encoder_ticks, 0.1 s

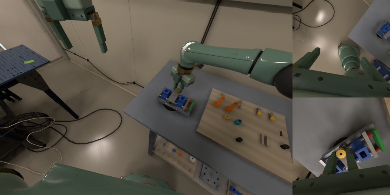R joints 101 13 -107 68 125 -90 124, 582 -78 89, -1 1 -100, -70 -71 0, 24. L joints 145 50 -112 104 162 -120 92, 444 259 358, 0 0 -100, 0 -100 0, 110. Torso joints 284. Base. Camera 163 15 513, 61 12 -78, 19 -98 0
3202,2200,835,2816,3472,1024,3457,24,3698,2613,779,3229,3889,678,3092,110,284,0,0,2048

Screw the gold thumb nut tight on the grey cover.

3204,2202,833,2818,3473,1025,3466,0,3699,2613,779,3230,3889,678,3092,110,284,0,0,2048
